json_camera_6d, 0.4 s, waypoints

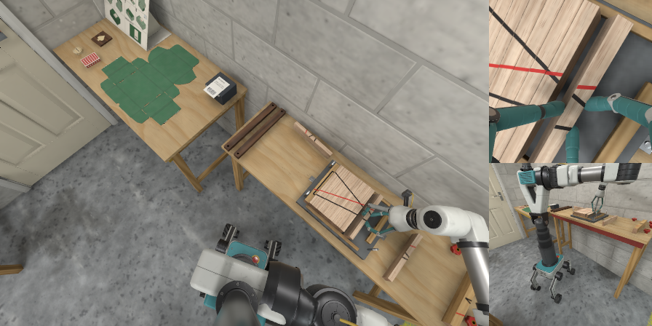R 475 207 885, -18 19 97, 69 72 -1, 24, tips 0 -13 199, 19 12 199, -17 13 200. Base. Head 20 69. Camera 1784, -1 -37 -93
{"arm": {"position": [0.475, 0.207, 0.885], "rotation": [0.697, -0.668, 0.260, 0.694, 0.720, -0.012], "gripper": 0.024, "thumb": [0.000, -0.013, 0.199], "index": [0.019, 0.012, 0.199], "middle": [-0.017, 0.013, 0.200]}, "base": [0.000, 0.000, 0.000], "head": [0.342, 1.197]}

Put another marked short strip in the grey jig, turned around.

{"arm": {"position": [0.473, 0.205, 0.889], "rotation": [0.696, -0.661, 0.279, 0.692, 0.721, -0.017], "gripper": 0.010, "thumb": [0.000, 0.018, 0.186], "index": [0.006, -0.012, 0.192], "middle": [-0.004, -0.013, 0.192]}, "base": [0.000, 0.000, 0.000], "head": [0.342, 1.197]}
